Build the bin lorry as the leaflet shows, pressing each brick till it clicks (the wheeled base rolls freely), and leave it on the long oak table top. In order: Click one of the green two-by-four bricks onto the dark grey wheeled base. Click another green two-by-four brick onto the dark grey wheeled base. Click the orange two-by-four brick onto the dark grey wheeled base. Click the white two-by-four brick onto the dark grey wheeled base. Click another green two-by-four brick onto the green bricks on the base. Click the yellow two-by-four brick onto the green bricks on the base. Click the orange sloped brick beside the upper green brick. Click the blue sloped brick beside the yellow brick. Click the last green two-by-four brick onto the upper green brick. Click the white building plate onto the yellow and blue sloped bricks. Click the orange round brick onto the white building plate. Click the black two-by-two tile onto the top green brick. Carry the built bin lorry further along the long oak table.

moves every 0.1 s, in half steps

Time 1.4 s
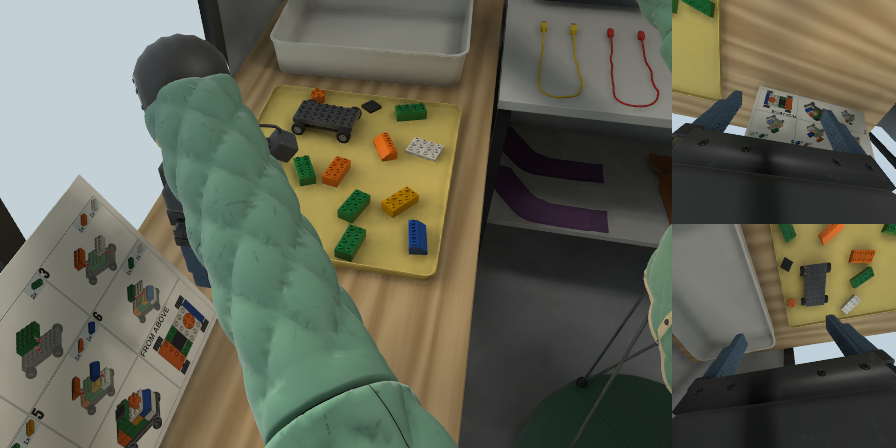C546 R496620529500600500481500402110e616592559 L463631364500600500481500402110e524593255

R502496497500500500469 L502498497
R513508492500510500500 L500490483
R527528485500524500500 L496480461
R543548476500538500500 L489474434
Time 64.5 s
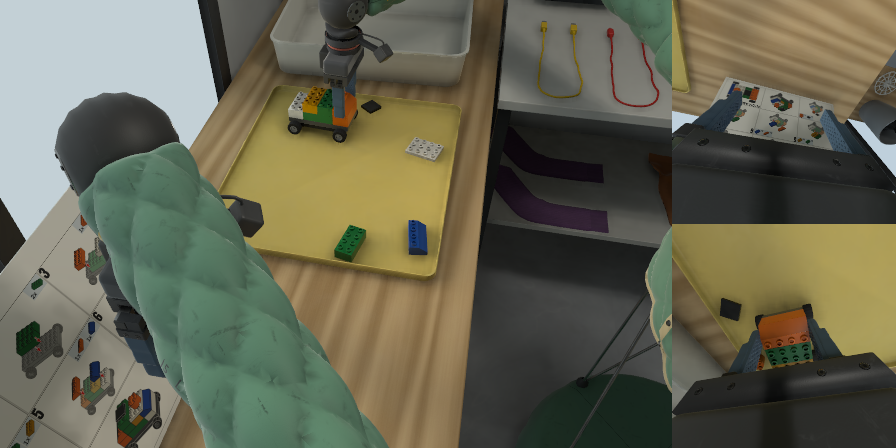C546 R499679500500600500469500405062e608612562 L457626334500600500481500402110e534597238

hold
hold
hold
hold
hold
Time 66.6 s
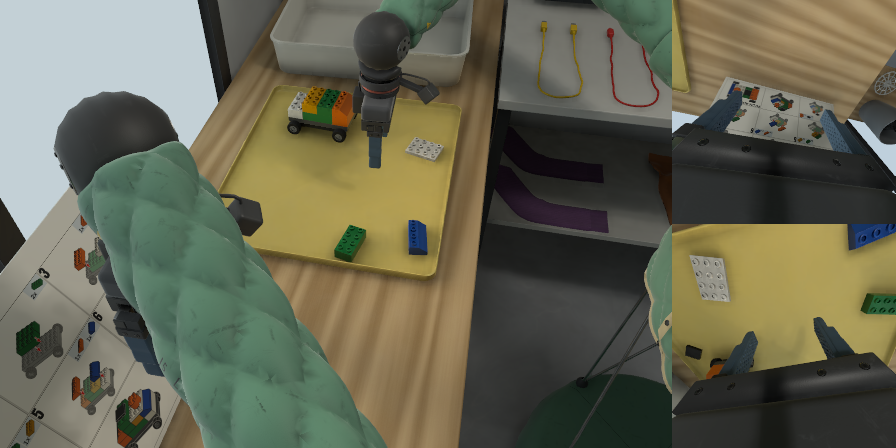C546 R515676457500600500482500402079e595604554 L457626334500600500481500402110e535597238

R536514408500492500500e440494464
R537514407498492499500e438494460
R536514408498492499500e436494456
R532514411499490502500e435496453
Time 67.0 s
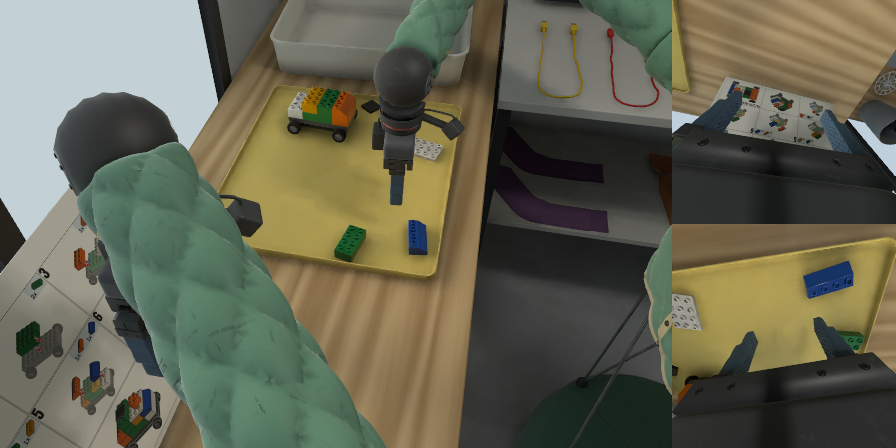C546 R522680438501600500488500401079e583601546 L457626334500600500481500402110e535597238

R533516413499490502500e435498450
R532518422498492499500e440502454
R524518444498496499500e453506463
R515514464500498500500
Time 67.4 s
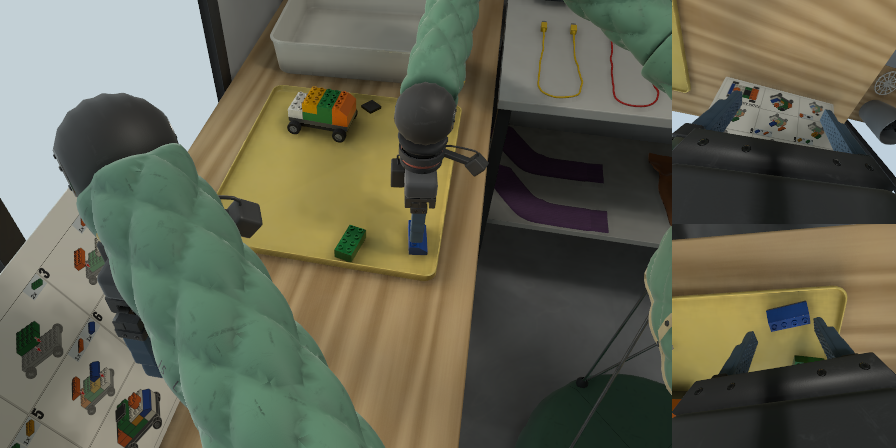C546 R528684422500600500493500400079e572600536 L457626334500600500481500402110e535597238

R509506484
R505500496
hold
hold
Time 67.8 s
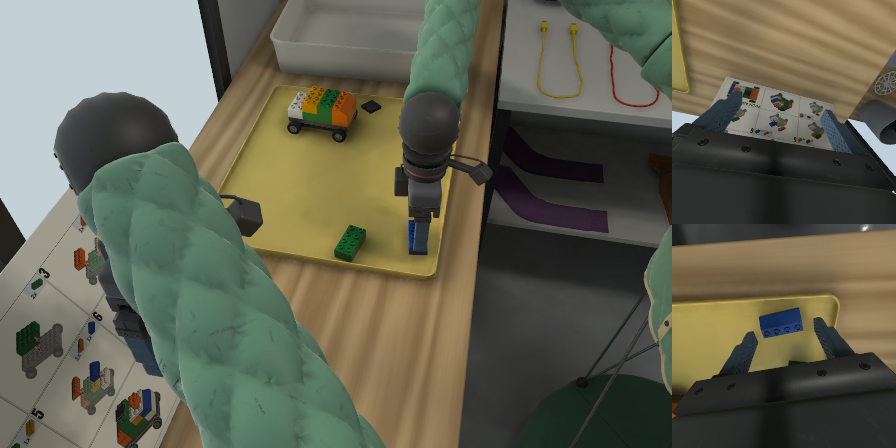C546 R529685419500600500494500400079e570600535 L457626334500600500481500402110e535597238

hold
hold
R502498504
hold
hold
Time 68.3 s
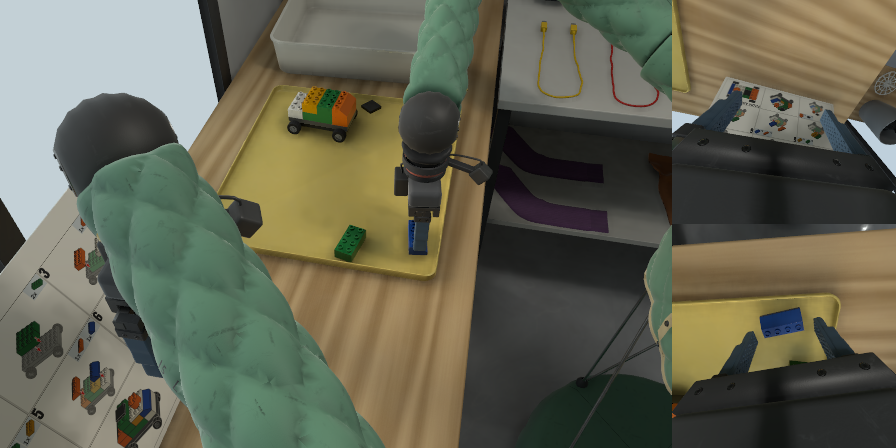C546 R529685420500600500494500400079e570600535 L457626334500600500481500402110e535597238

hold
R503506507
R504514512499498502500
R503522509
R502524504
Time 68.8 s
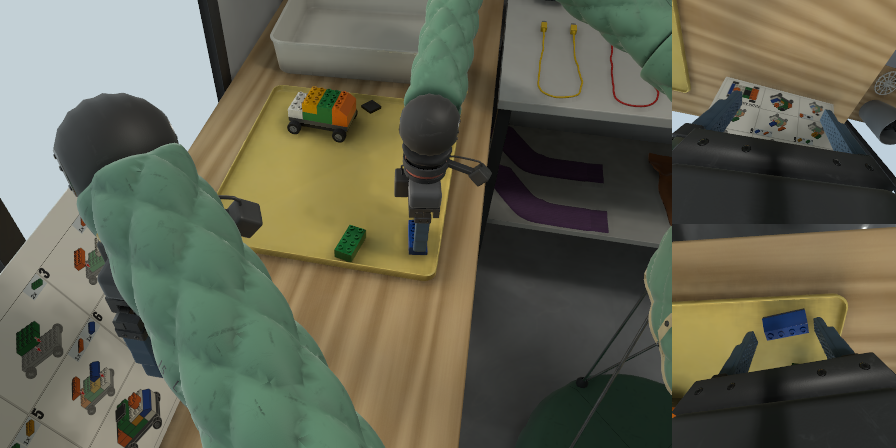C546 R529688421500600500495500400079e570602536 L457626334500600500481500402110e535597238

R503522499
R502516501
hold
hold
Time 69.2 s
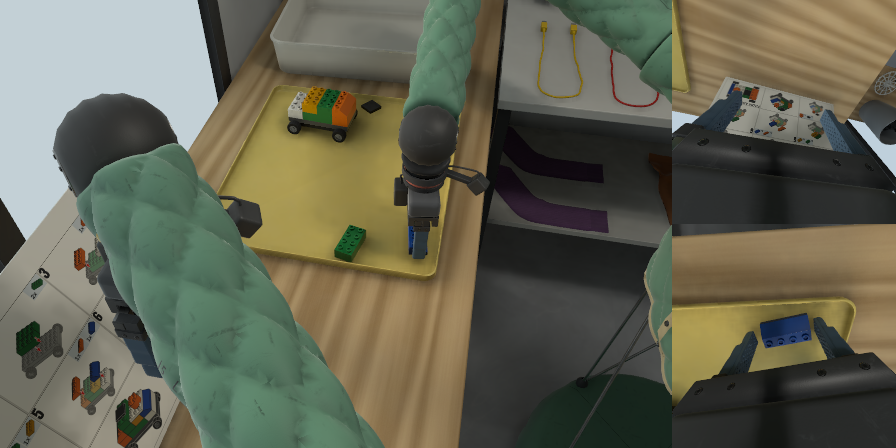C546 R529692421500600500495500400079e569605536 L457626334500600500481500402110e535597238

hold
R503498499500500500471
hold
hold
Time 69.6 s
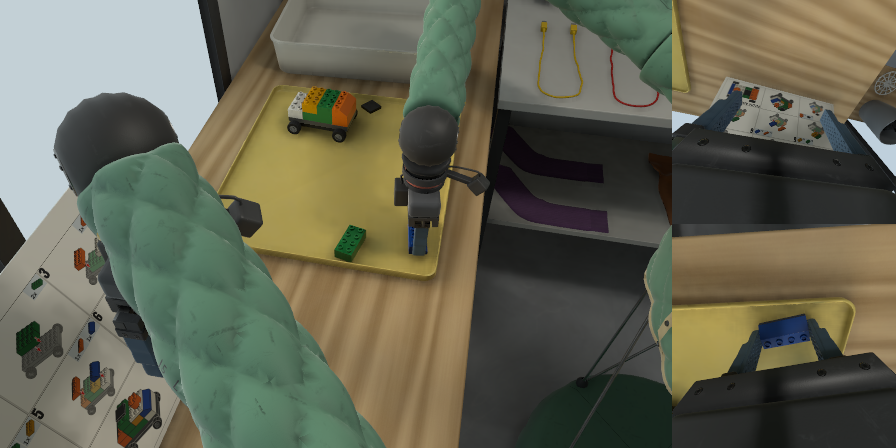C546 R529692421500600500495500400063e569605536 L457626334500600500481500402110e535597238

hold
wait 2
R501484506500504500500
R496458512500512500500e512482504
R486442527500528500500e525474513
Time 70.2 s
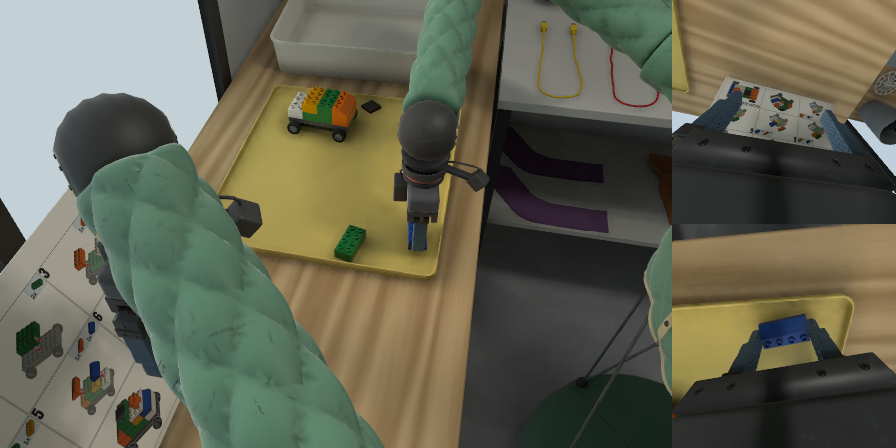C546 R529689422500600500491500400062e571603537 L457626334500600500481500402110e535597238

R473440547500552500500e536478522
R464452563500568500500e540486527
R461462568500572500500e538492526
R462472566500572500500e533496523
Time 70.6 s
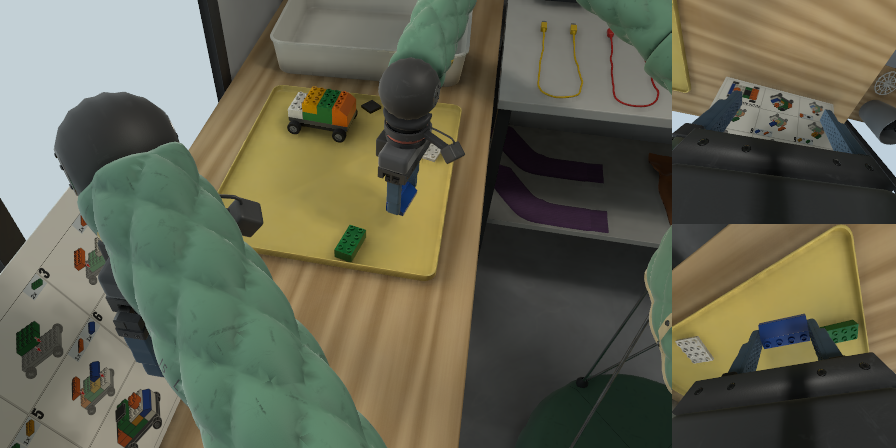C546 R521678434500600500448500414062e580598543 L457626334500600500481500402110e535597238

R462478566502572501500e528496519
R462480566502574501500e525498517
R463482564500574500500e521502515
R461484568500574500500e519498511
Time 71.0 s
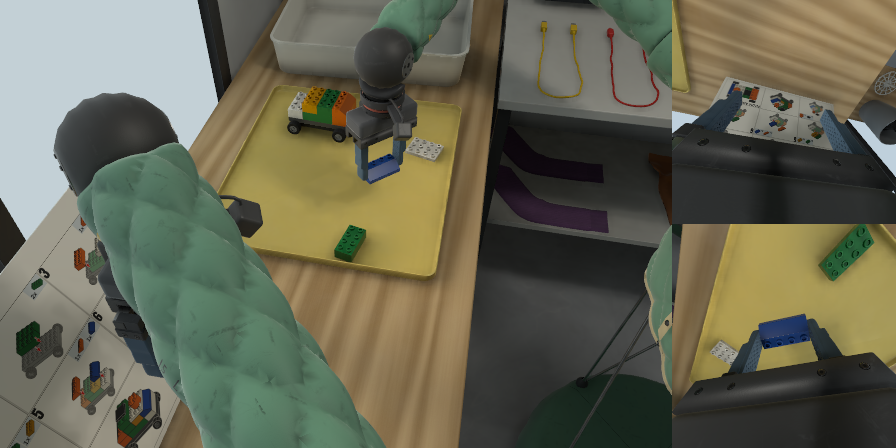C546 R513674448501600500411500454062e587597547 L457626334500600500481500402110e535597238

R462486566502572501500
R462486566502572501500
R463490564502572501500
R462490566502574501500e506496502
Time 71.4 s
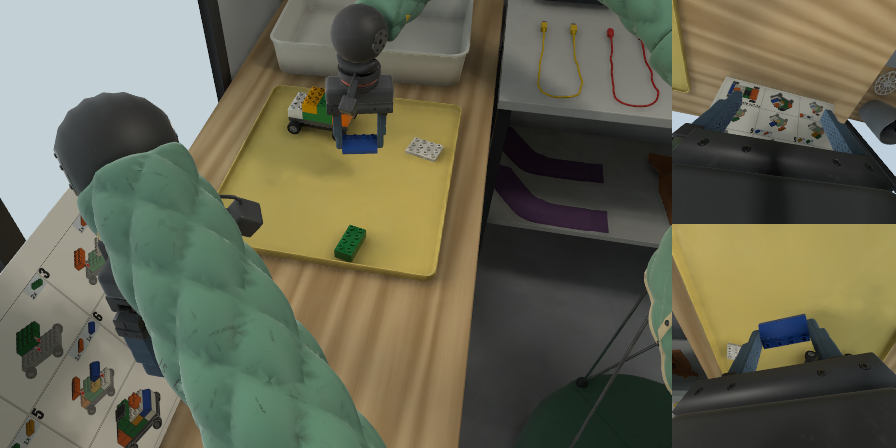C546 R504672462500600500400500506062e592597550 L457626334500600500481500402110e535597238

R462490566502572501500e504494501
R460490565499572502500e503500502
R463492564499572502500e498502499
R462494566502574501500e495500497
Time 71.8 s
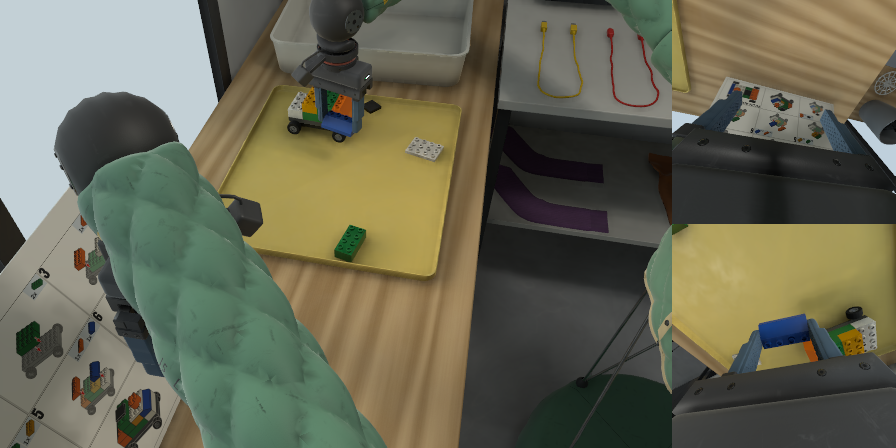C546 R495671476500600499418501557062e595595551 L457626334500600500481500402110e535597238

R463494564502572501500e491502496
R461494563502572501500e487500494
R461494563502572501500e486500493
R462496566500574500500e482500490
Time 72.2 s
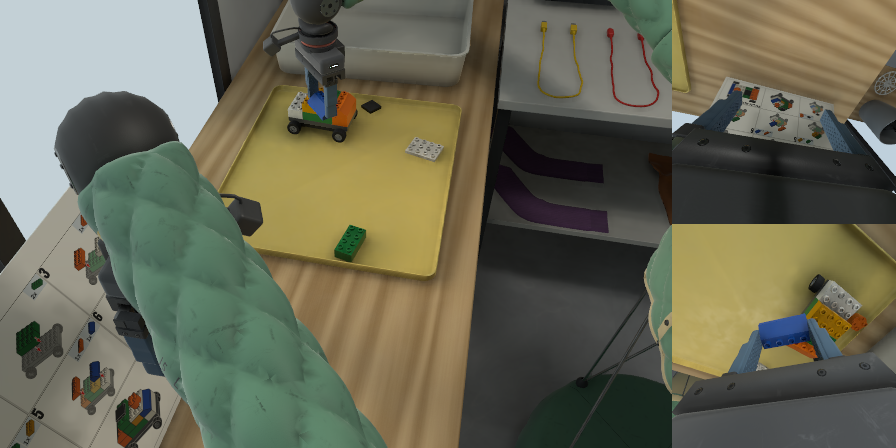C546 R487670489500600500459500591062e596595551 L457626334500600500481500402110e535597238

R462498566500574500500e481500489
R464498563502572501500e479500488
R466500559502568501500e475504487
R470500550502556501500e476504489
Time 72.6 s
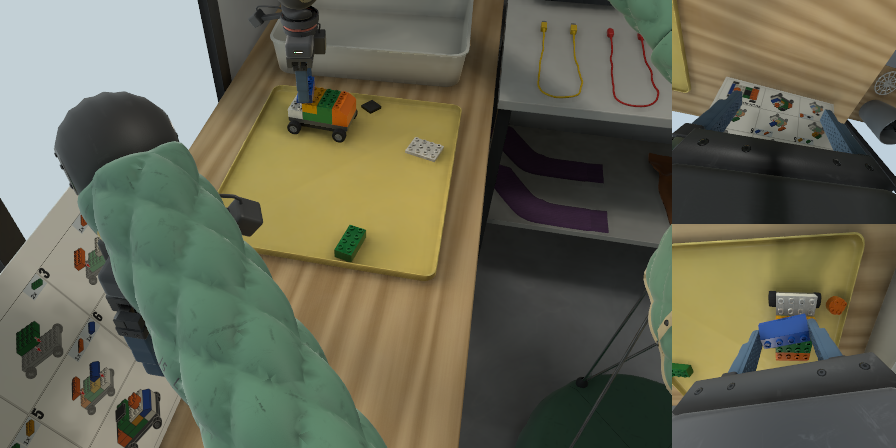C546 R478670503500600500511500599062e595594550 L457626334500600500481500402110e535597238

R481504535500538500500e478512492
R489502519500522500500e481520496
R497500508502510501500e482518498
hold
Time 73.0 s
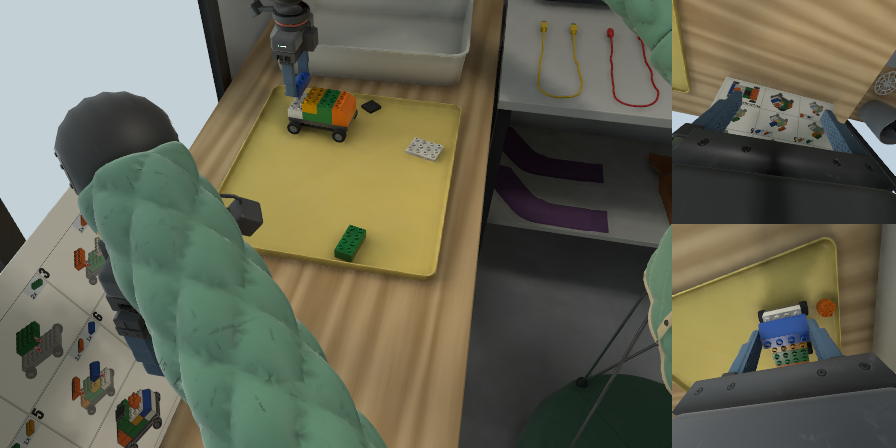C546 R475672508500600500531500595062e594596550 L457626335500600500481500402110e535597238

hold
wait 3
R501496498
hold
hold
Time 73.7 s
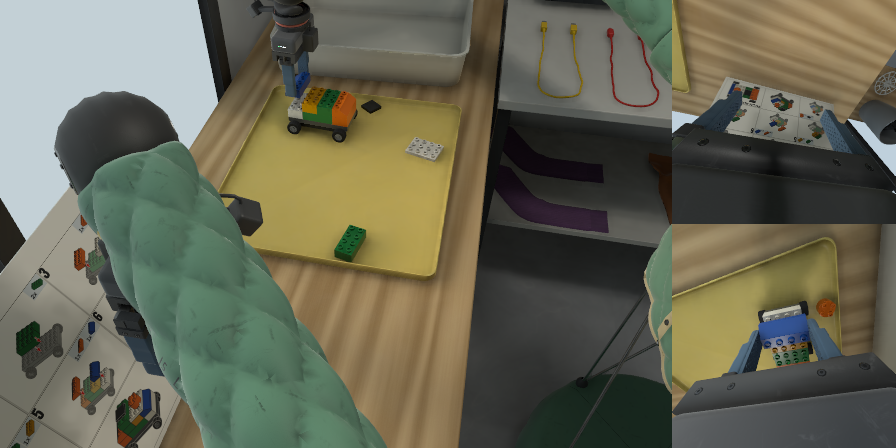C546 R475671508500600500530500595062e593596550 L457626335500600500481500402110e535597238

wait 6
R502506497
R502516497500502500500
R504522498
R506522499
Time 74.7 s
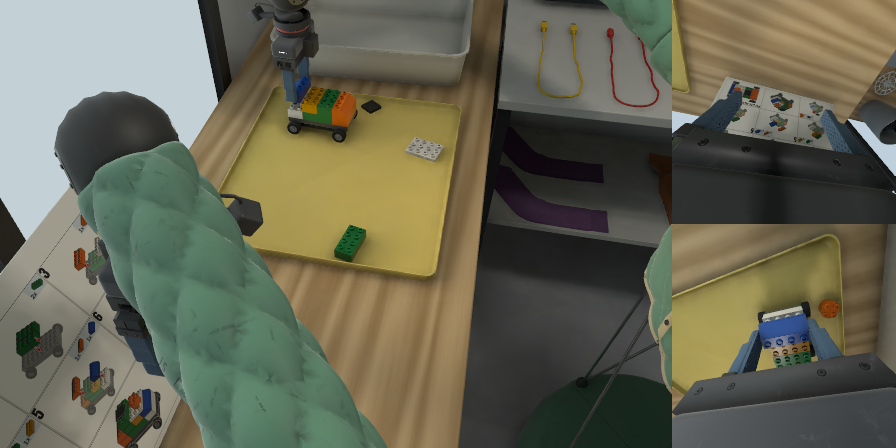C546 R475675508500600501531499595062e593597551 L457626334500600500481500402110e535597238

R506516499
R504510501
R503506499
R501504498
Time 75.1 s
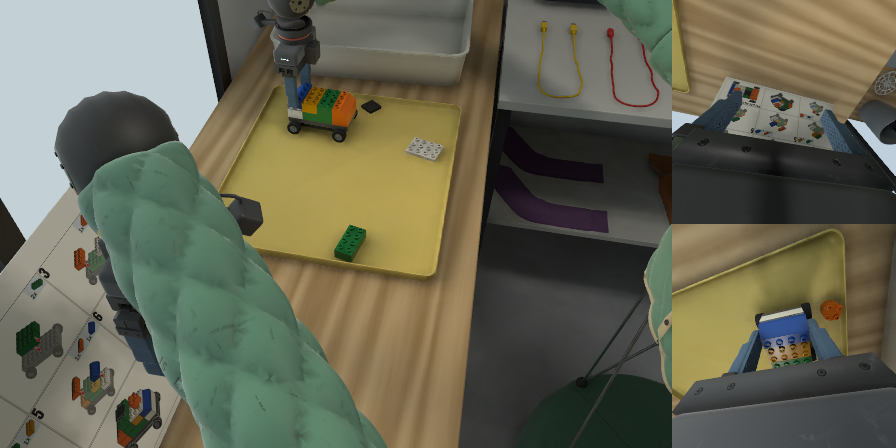C546 R476678508500600500531500595062e593598551 L457626335500600500481500402110e535597238

hold
R501500496
R501506496
R502512497
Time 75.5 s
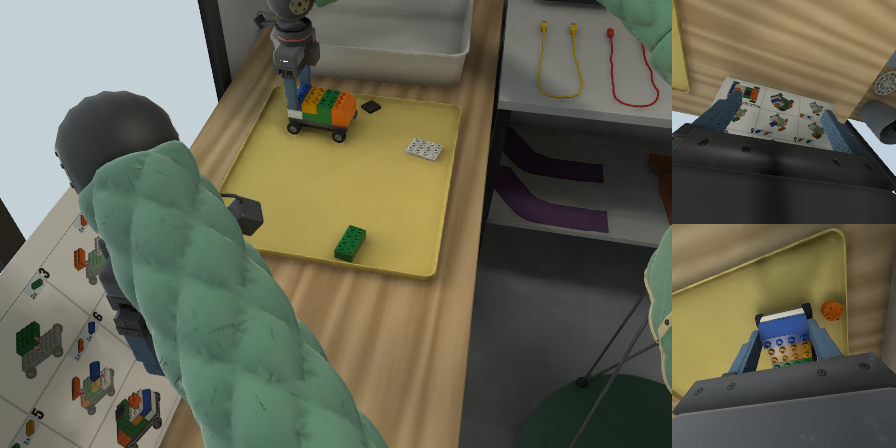C546 R475678507500600501531499595062e592599551 L457626335500600500481500402110e535597238

R501520498
R501526498
R501524498498500499500
hold
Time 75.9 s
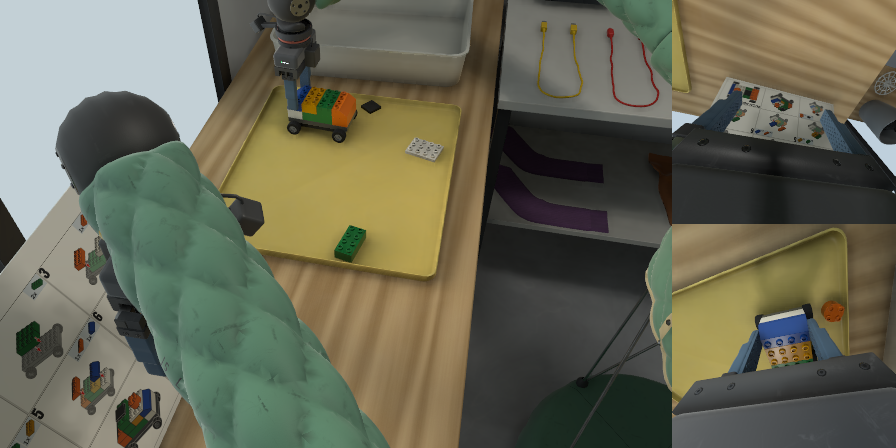C546 R475679507500600501531499595062e592599551 L457626334500600500481500402110e535597238

hold
hold
hold
hold
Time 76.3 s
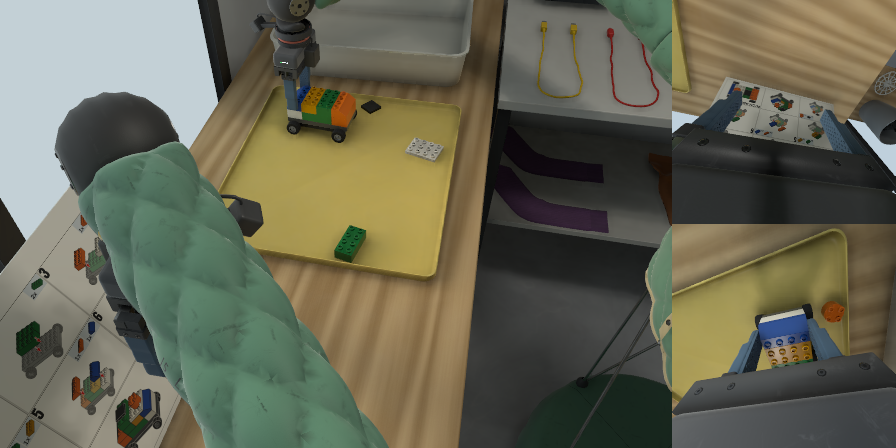C546 R475679507500600500531500595062e592599551 L457626334500600500481500402110e534597238

hold
R504520498
hold
hold
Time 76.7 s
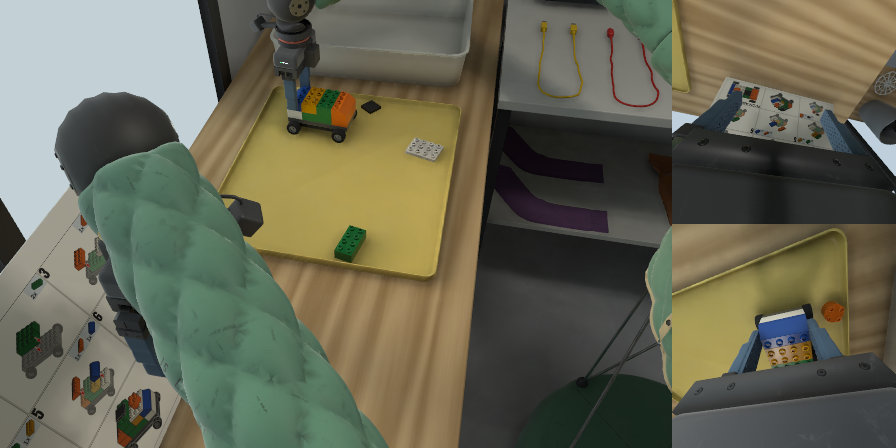C546 R475679507500600501531500595062e592599551 L457626334500600500481500402110e534597238

hold
R504508498498500499506
R504498498498500499513
R503496499e488498492
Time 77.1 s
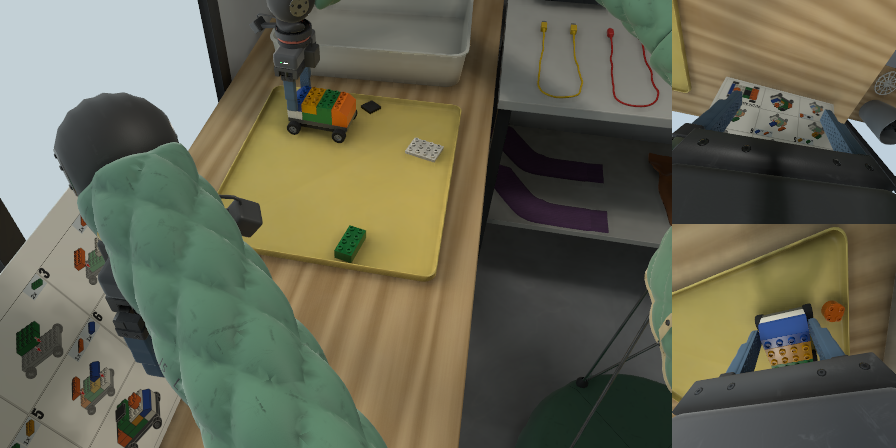C546 R475680507500600500531500595076e592600551 L457626334500600500481500402110e535597238

R503492499
hold
R504490498500500500504
R502472497
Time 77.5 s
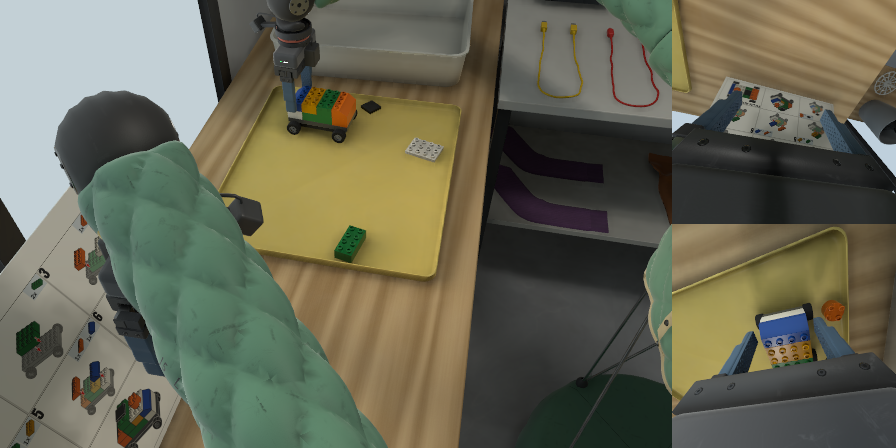C546 R475679507500600500531500595079e592598551 L457626334500600500481500402110e535597238

R505452489
R515458454500502500500
R525474418500504500500
R529494398500504500500e471482475
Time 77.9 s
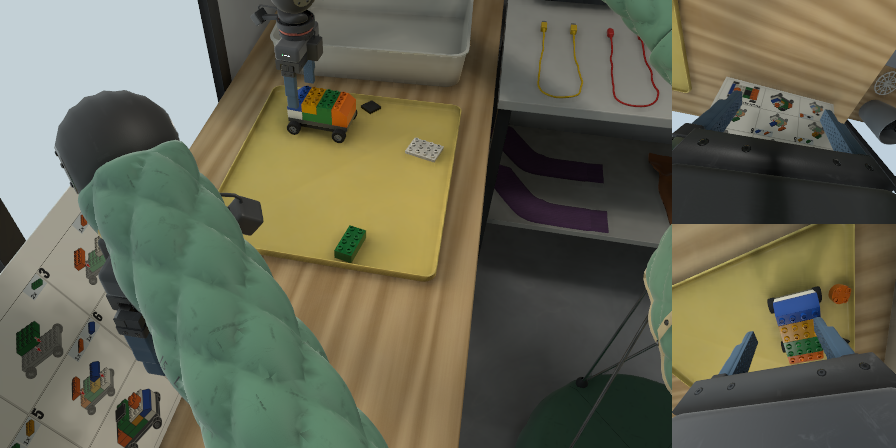C546 R478671498500600500532500595079e592595549 L457626335500600500481500402110e535597238

R529502398500504500500e466482472
R530508397500504500500e462488471
R529508398500504500500e460490470
R530510399e458488466
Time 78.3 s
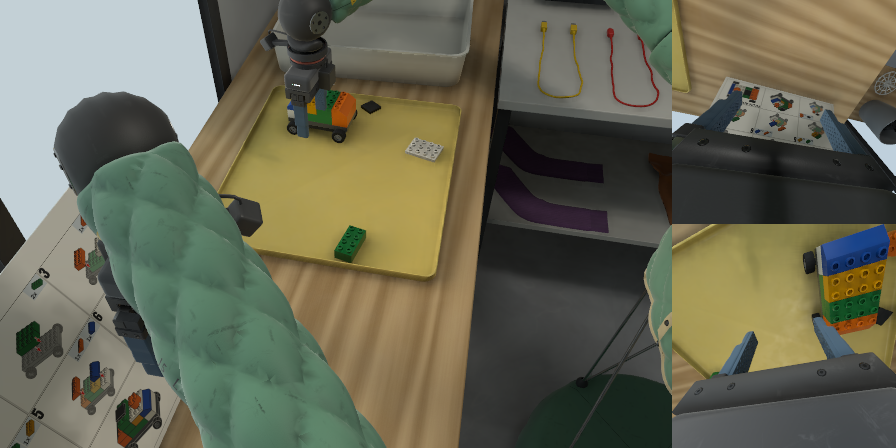C546 R484673476500600500535500594079e588590544 L457626334500600500481500402110e535597238

R531512398500504500500
R530514399
R529514398498504499500
R529516398497504501500e448492455
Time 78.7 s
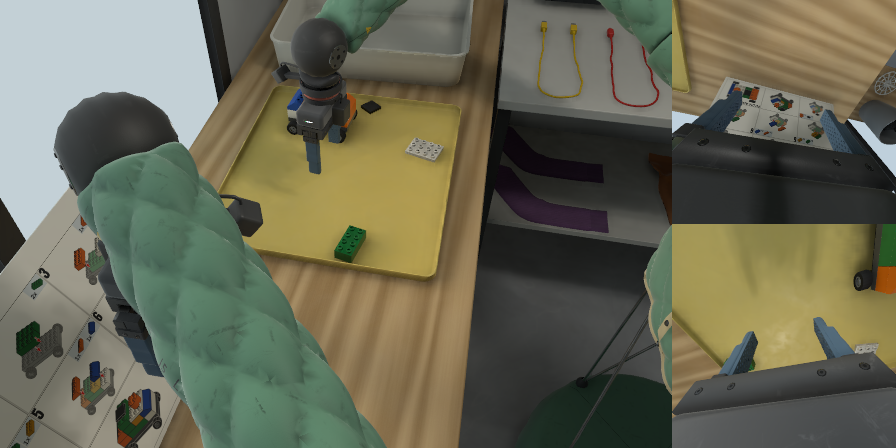C546 R490676454500600501538499593079e580587537 L457626334500600500481500402110e535597238

R529516401499504502500
R531516398500504500500
R529516401
R526518409498504499500e447498447
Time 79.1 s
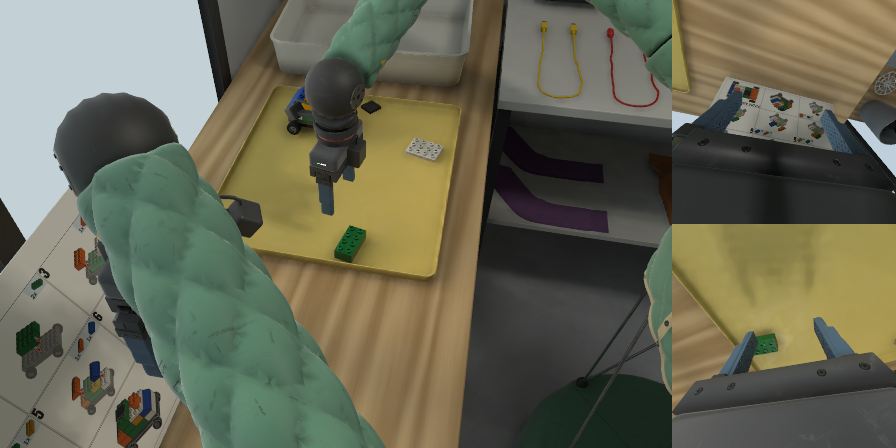C546 R496680432500600501540499592079e570584527 L457626334500600500481500402110e535597238

R526520420e451498447
R519518440499502502500
R516514460
R508506481
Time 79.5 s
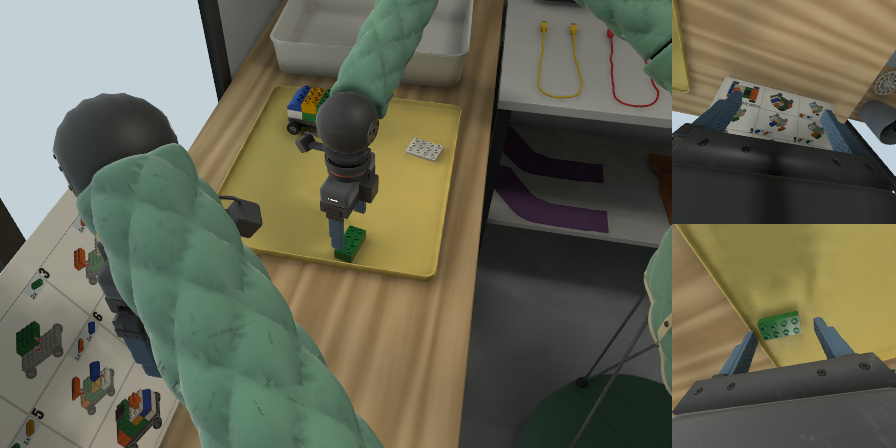C546 R500685419500600500542500591079e563582518 L457626334500600500481500402110e535597238

hold
hold
hold
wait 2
R502498504
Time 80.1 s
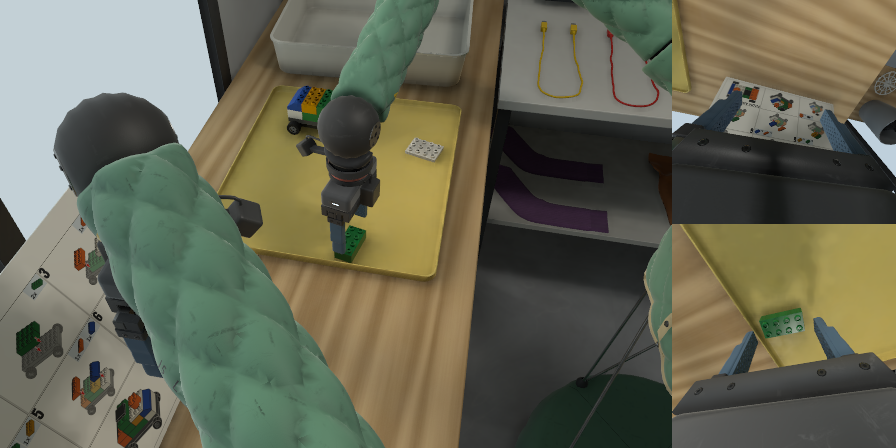C546 R500685418500600500542500591079e563582518 L457626334500600500481500402110e535597238

hold
hold
hold
R501510498500502500500
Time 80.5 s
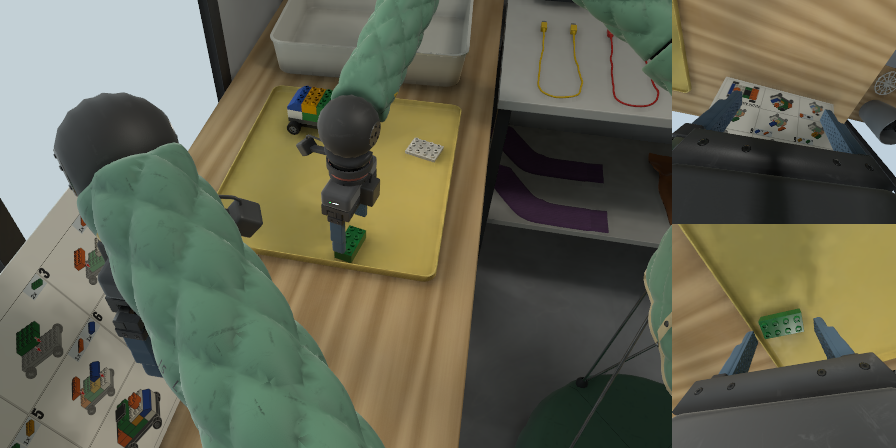C546 R500685418500600500542500591079e563583518 L457626334500600500481500402110e535597238

R499522497
R500524500500502500500
R502516501
hold
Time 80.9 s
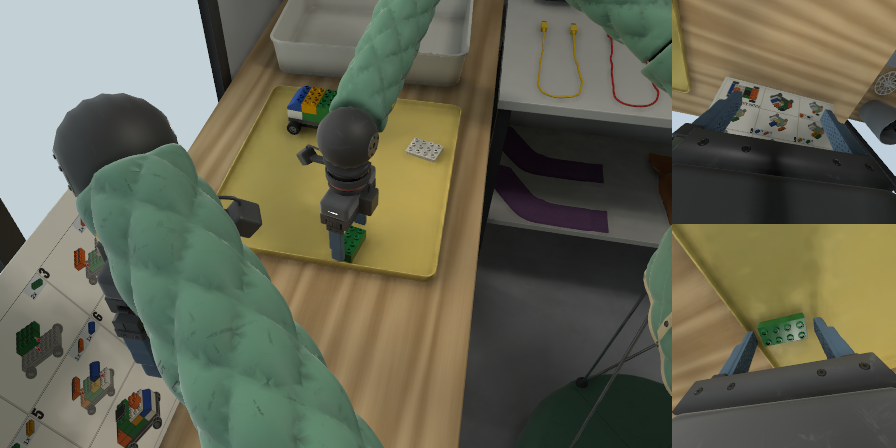C546 R500690418500600500543500590079e561585517 L457626334500600500481500402110e535597238

R502500501
R502498501
hold
R502498501500500500471
hold
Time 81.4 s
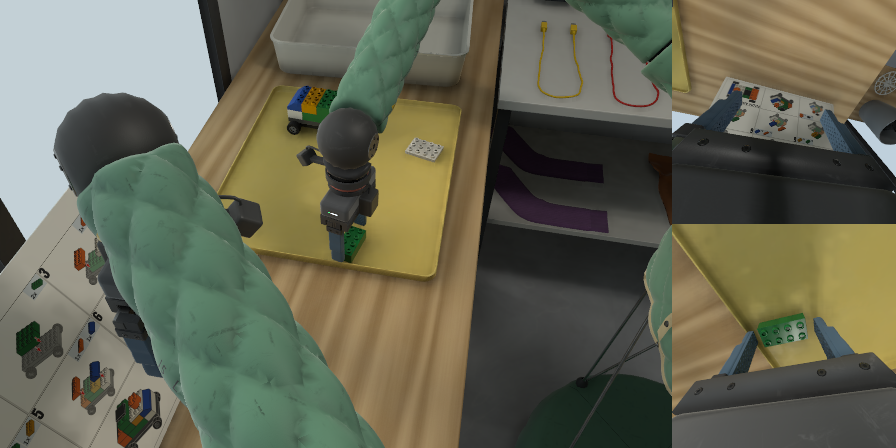C546 R500690418500600500543500590078e561585517 L457626334500600500481500402110e535597238

hold
hold
R503494502
R502476511
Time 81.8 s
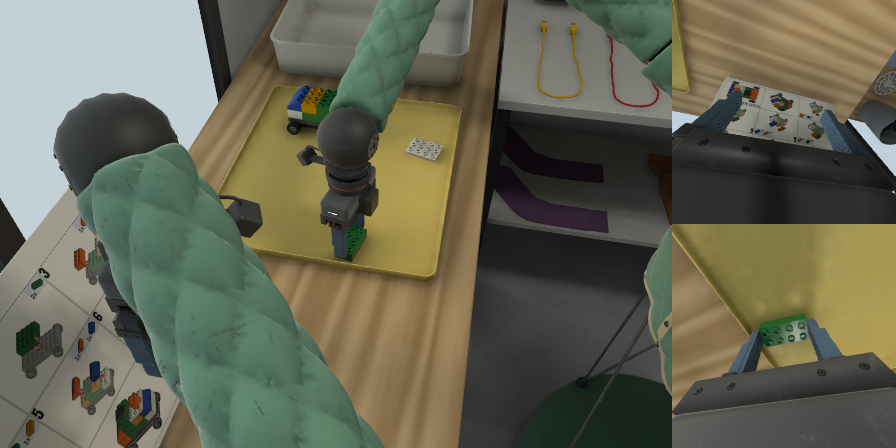C546 R500689418500600500543500590062e561585517 L457626334500600500481500402110e535597238

R500458529500498500500
R495452560
R492458589500496500500e546506553
R492464604500494500500e551510557
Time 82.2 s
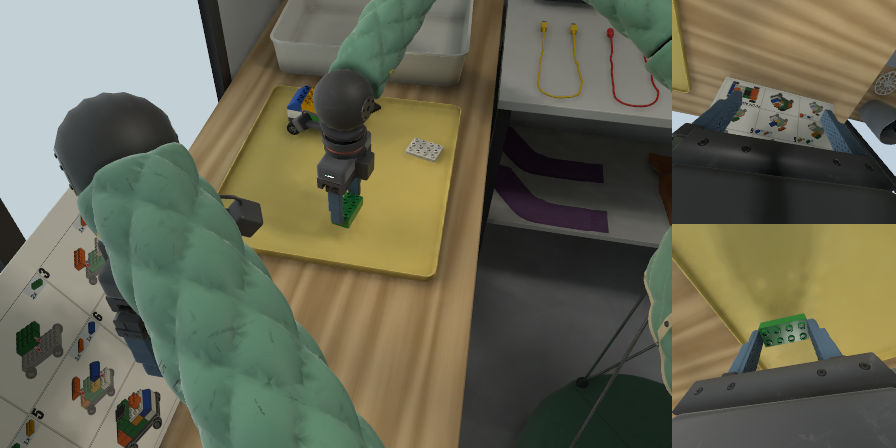C546 R498681432500600500541500591062e569583526 L457626334500600500481500402110e535597238

R490466607e551514557
R490468607500496500500e550514551
R491468605500494500500
R491470605
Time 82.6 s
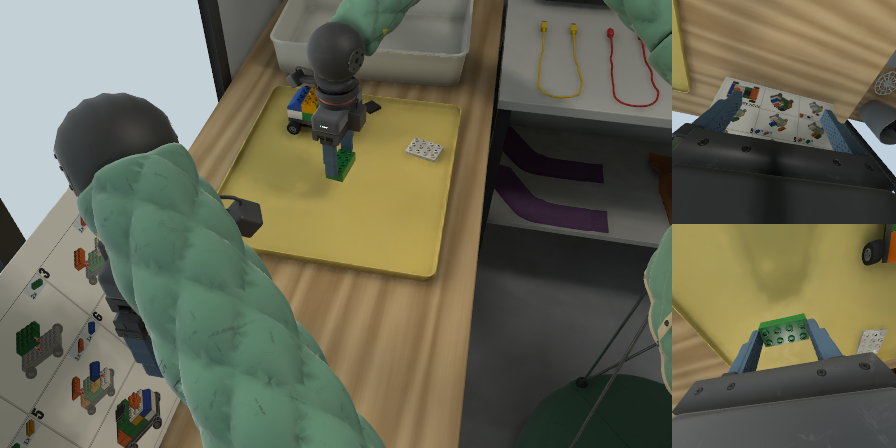C546 R496674454500600500537500593062e582585538 L457626334500600500481500402110e535597238

R490472610500496500500
R490474610500494500500e541518536
R490476610
R491478605502496501500
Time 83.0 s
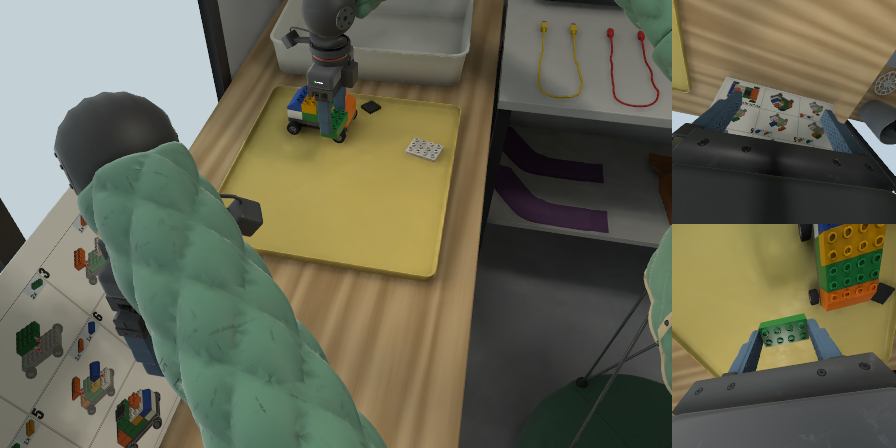C546 R493670475500600499535501594062e594589548 L457626334500600500481500402110e535597238

R491482605502494501500
R491486601e522520520
R493494592501496498500e516518516
R493500570e506516509
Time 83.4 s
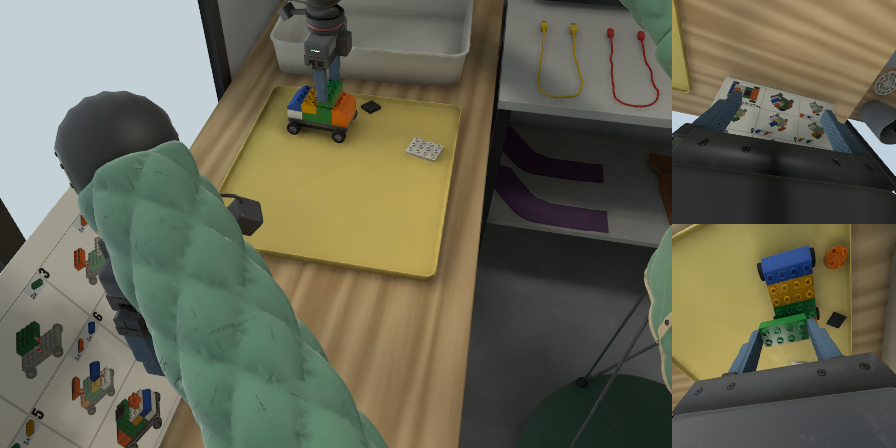C546 R491668498501600499531500595062e603593554 L457626335500600500481500402110e535597238

R497506544502498501500e498514503
R499502523
hold
hold
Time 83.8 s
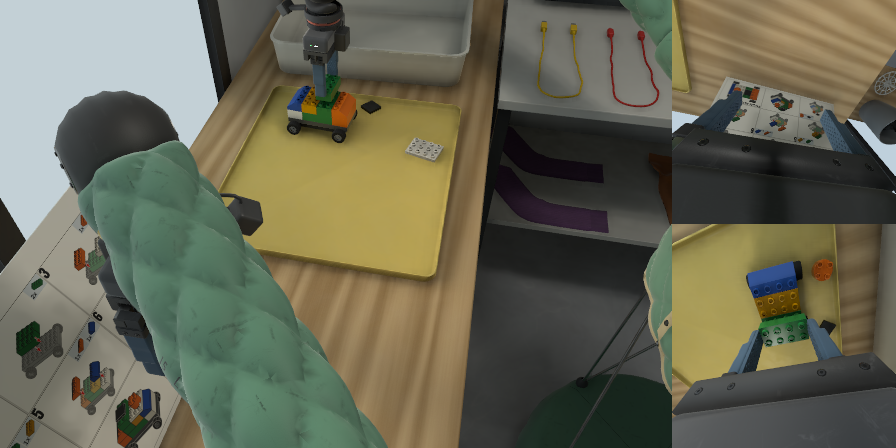C546 R490669503500600500531500595062e604595555 L457626335500600500481500402110e535597238

hold
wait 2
R502498497
hold
hold
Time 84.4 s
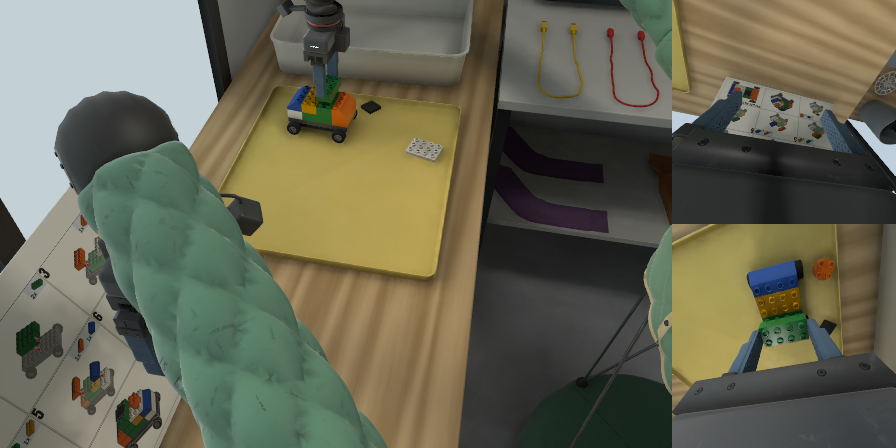C546 R490669502500600500531500595062e604595555 L457626335500600500481500402110e535597238

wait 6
R501502498
R501506496500502500500
R501508496
R501508498
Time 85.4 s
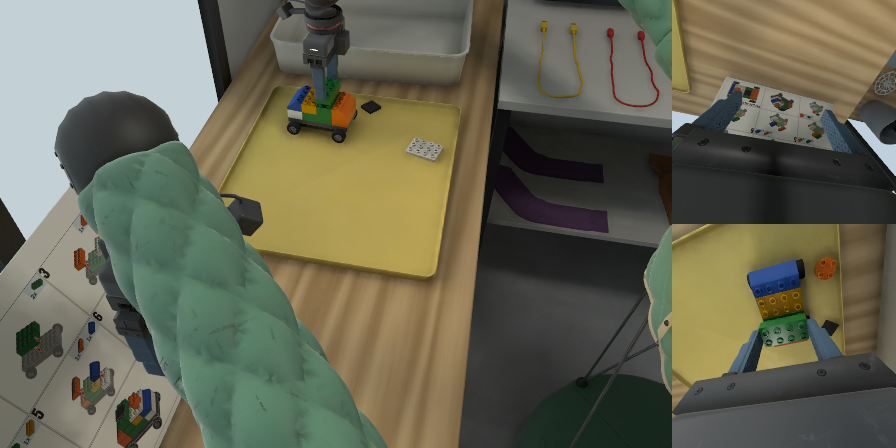C546 R490670502500600500532500595062e604595555 L457626335500600500481500402110e535597238

R503506499
R502504501
R503500502
R502502504
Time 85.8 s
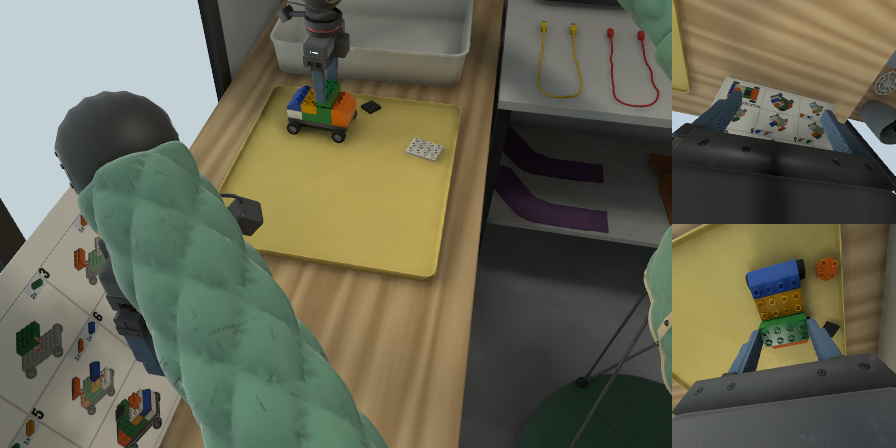C546 R490671502500600500532500595062e603596555 L457626334500600500481500402110e535597238

R503506502
R502512501
R502520501
R502526501
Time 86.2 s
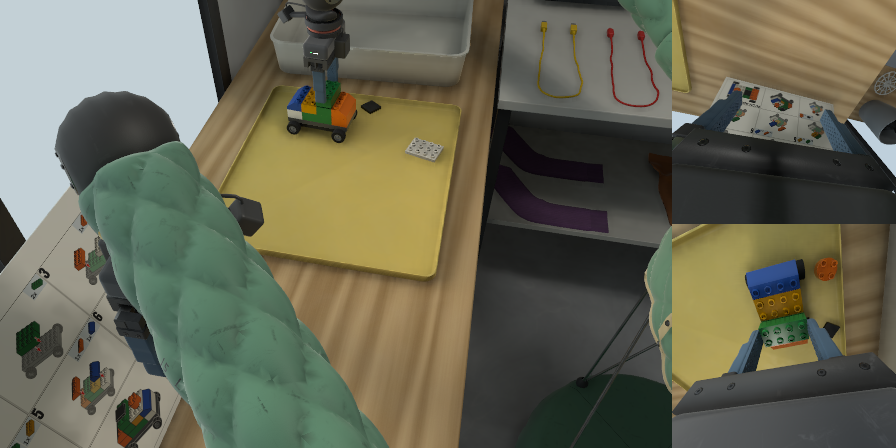C546 R490672502500600500532500595062e603596556 L457626334500600500481500402110e535597238

R502524501
hold
hold
hold
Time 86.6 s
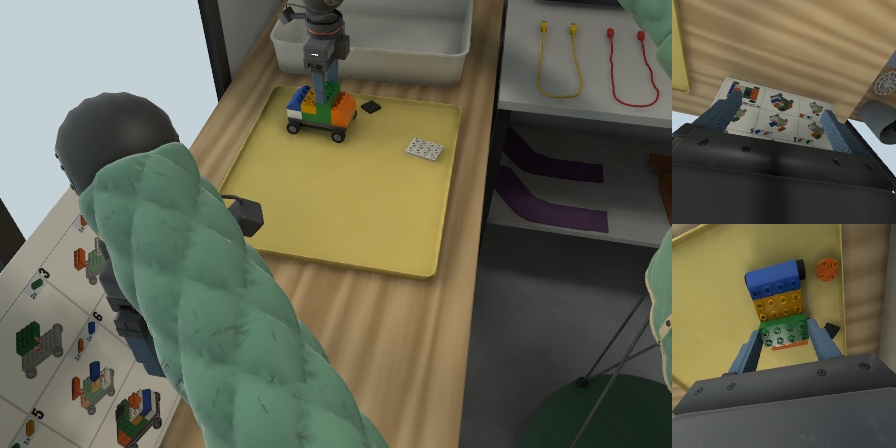C546 R490673502500600500532500595062e603597556 L457626334500600500481500402110e534597238

R504522501
hold
hold
hold
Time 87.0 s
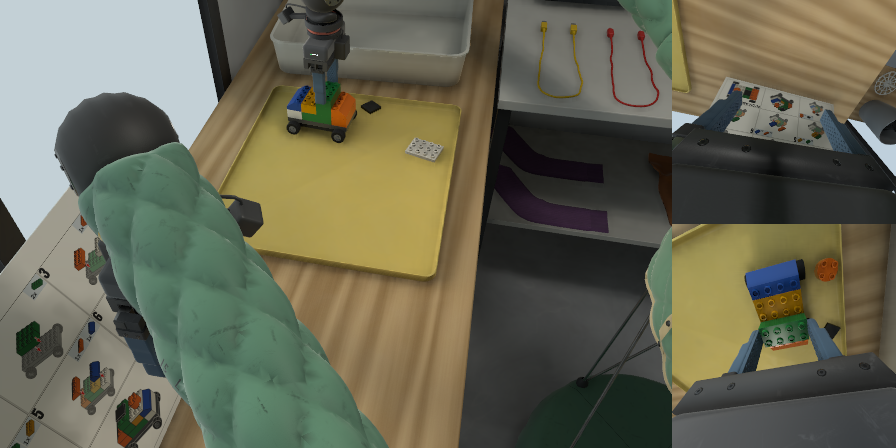C546 R490673502500600500532500595062e603597556 L457626334500600500481500402110e534597238

R504510501498500499506
R504498501498500499513
hold
R503496499
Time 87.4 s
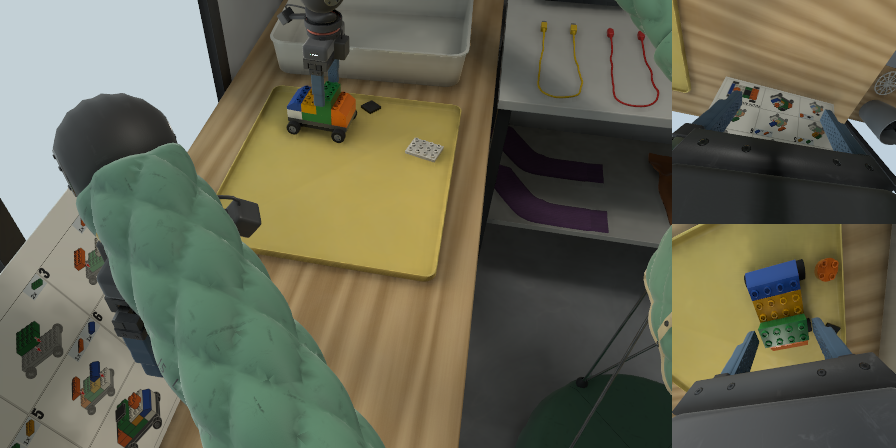C546 R490673503500600500532500595075e603597556 L457627335500600500481500402110e535597238

hold
R504488498
R507470497500498500500e491486492
R513452495500490500504
